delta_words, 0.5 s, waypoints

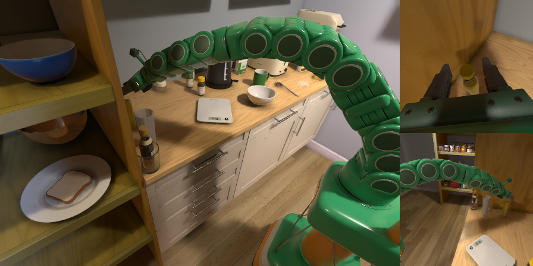R -287 378 715, -83 54 16, 18 -1 98, 57. Camera 564, 2 64 77, 100 -3 0

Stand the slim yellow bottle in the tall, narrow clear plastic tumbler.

R left 1 up 1 tipaway 0 close 37
